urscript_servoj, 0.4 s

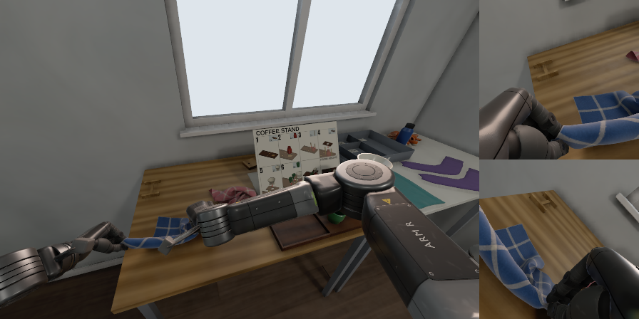R joints 93 17 -104 108 36 -68 83, 486 59 863, 17 3 -98, 90 39 17, 0, tips 14 40 124, 21 50 126, 5 50 125, -12 47 122, -28 49 110. L joints 59 80 -72 126 37 -39 83, 457 264 865, 19 -40 -90, -98 -15 -14, 0, tips 13 -44 124, 22 -50 125, 3 -49 125, -12 -47 122, -28 -49 109. Torso joints 245. Base. Camera 125 -11 1353, 82 -13 -55, -14 -99 1
servoj([1.6270, 0.2890, -1.8099, 1.8806, 0.6245, -1.1786, 1.4556]) # right
rq_move(255) # right
set_thumb([0.014, 0.040, 0.124]) # right
set_index([0.021, 0.050, 0.126]) # right
set_middle([0.005, 0.050, 0.125]) # right
set_ring([-0.012, 0.047, 0.122]) # right
set_little([-0.028, 0.049, 0.110]) # right
servoj([1.0217, 1.3896, -1.2567, 2.2054, 0.6415, -0.6883, 1.4551]) # left
rq_move(255) # left
set_thumb([0.013, -0.044, 0.124]) # left
set_index([0.022, -0.050, 0.125]) # left
set_middle([0.003, -0.049, 0.125]) # left
set_ring([-0.012, -0.047, 0.122]) # left
set_little([-0.028, -0.049, 0.109]) # left
set_torso([0.245])
set_base([0.000, 0.000, 0.0000])

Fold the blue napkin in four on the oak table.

servoj([1.5674, 0.3092, -1.8523, 2.0241, 0.5116, -1.2773, 1.5624]) # right
set_thumb([0.019, 0.069, 0.110]) # right
set_index([0.019, 0.032, 0.117]) # right
set_middle([0.005, 0.042, 0.120]) # right
servoj([0.8905, 1.4552, -1.2855, 2.3276, 0.3792, -0.6747, 1.6628]) # left
set_thumb([0.019, -0.072, 0.110]) # left
set_index([0.019, -0.032, 0.117]) # left
set_middle([0.005, -0.041, 0.121]) # left
set_ring([-0.012, -0.048, 0.122]) # left
set_torso([0.244])
set_base([0.000, 0.000, 0.0002])
